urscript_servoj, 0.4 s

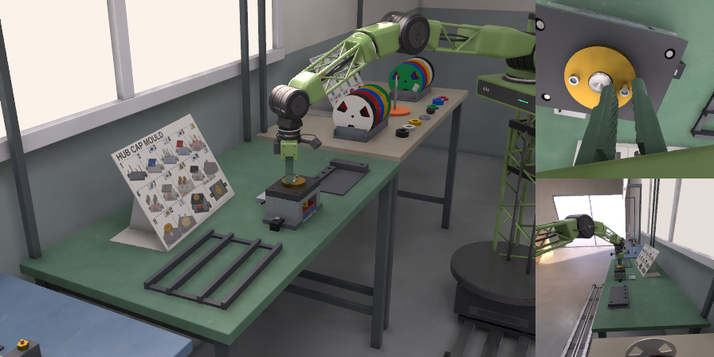R joints -14 75 40 0 65 -144, 1140 278 117, 0 0 -100, 37 93 0, 17. Torso joints 816. Base. Camera 1749 1817 788, -31 -88 -37, -94 34 -2
servoj([-0.2521, 1.3098, 0.6934, 0.0008, 1.1408, -2.5068])
rq_move(214)
set_torso([0.816])
set_base([0.000, 0.000, 0.0000])

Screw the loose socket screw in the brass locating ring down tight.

servoj([-0.2521, 1.3124, 0.6907, -0.0006, 1.1415, -2.9172])
set_base([0.000, 0.000, -0.0004])
